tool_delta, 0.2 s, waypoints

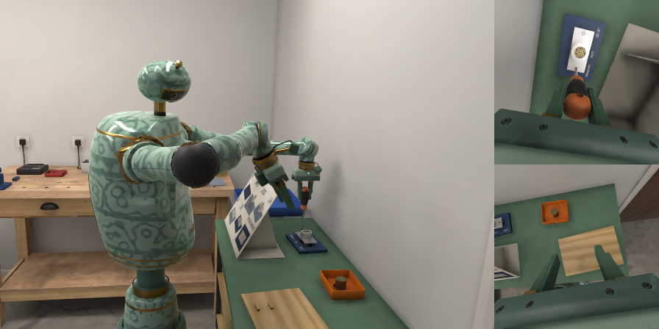R 121 333 1057, 47 88 11, 23 0 -97, 59. L 263 487 1618, 1 100 -4, -98 0 -20, 32. Base. Camera 686, 1 21 98, 100 -4 0

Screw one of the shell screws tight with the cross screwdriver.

R500500500 L501499487500500497468
